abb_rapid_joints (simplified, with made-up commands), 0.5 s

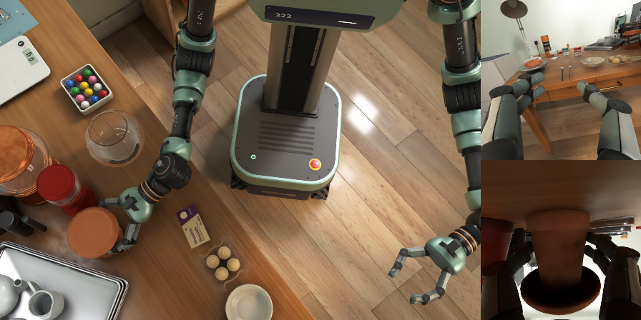R joints 5 9 91 -48 -52 -26, 598 -442 45, 66 -66 -37, 71 71 0, 75, tips 0 -49 146, 12 44 147, -12 42 147. L joints 13 27 71 114 -57 -15, 630 266 108, 66 -74 -7, -74 -64 -23, 50, tips 0 34 146, 12 -33 147, -12 -33 147. Torso joints 648. Camera 771 -81 1162, -34 -5 -94, -13 99 0
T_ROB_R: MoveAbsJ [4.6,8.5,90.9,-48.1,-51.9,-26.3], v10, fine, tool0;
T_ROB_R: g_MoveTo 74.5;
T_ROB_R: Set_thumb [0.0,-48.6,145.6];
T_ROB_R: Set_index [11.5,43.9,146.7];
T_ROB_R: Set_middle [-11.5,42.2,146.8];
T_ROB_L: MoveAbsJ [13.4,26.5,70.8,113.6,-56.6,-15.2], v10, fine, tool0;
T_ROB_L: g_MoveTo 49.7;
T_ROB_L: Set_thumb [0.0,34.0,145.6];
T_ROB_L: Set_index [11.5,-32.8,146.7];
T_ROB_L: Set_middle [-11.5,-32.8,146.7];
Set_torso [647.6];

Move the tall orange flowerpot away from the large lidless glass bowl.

T_ROB_R: MoveAbsJ [2.9,6.9,95.5,-44.0,-48.1,-34.2], v80, fine, tool0;
T_ROB_R: g_MoveTo 57.8;
T_ROB_R: Set_thumb [0.0,-27.1,143.6];
T_ROB_R: Set_index [11.5,25.3,144.7];
T_ROB_R: Set_middle [-11.5,24.0,144.7];
T_ROB_L: MoveAbsJ [13.3,26.6,70.8,113.7,-56.6,-15.3], v10, fine, tool0;
T_ROB_L: g_MoveTo 49.8;
T_ROB_L: Set_thumb [0.0,33.8,145.9];
T_ROB_L: Set_index [11.5,-33.2,146.7];
T_ROB_L: Set_middle [-11.5,-33.2,146.7];
